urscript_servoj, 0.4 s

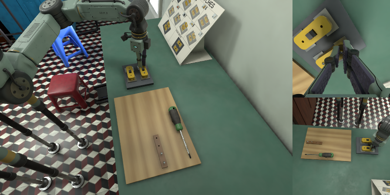R joints -77 99 82 101 -101 -96 3, 677 214 55, 0 -1 -100, 47 88 -1, 7. Torso joints 546. Camera 650 -358 552, 5 58 -81, 99 -11 -2
servoj([-1.3427, 1.7326, 1.4337, 1.7618, -1.7667, -1.6730, 0.0514])
rq_move(241)
set_torso([0.546])

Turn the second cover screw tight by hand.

servoj([-1.3208, 1.6750, 1.3941, 1.7374, -1.7177, -1.7327, 0.9945])
rq_move(255)
